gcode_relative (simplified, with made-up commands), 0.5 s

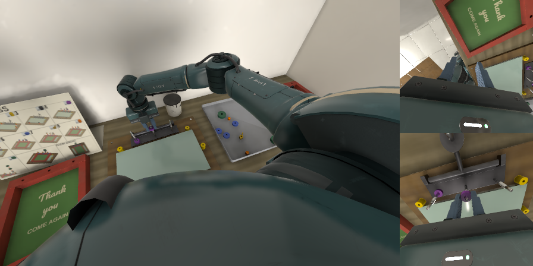R 536 -46 899, 0 -3 -100, -15 -99 4, 23. L 317 351 1044, -1 1 -100, 71 -71 -1, 45. Base. Head -31 53. Camera 93 -38 1365, 52 -31 -80, -51 -86 0

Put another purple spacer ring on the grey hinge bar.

T1 G91 G1 X-0.1 Y1.1 Z-8.3 A-0.8 B-0.2 C0.0 S0.0
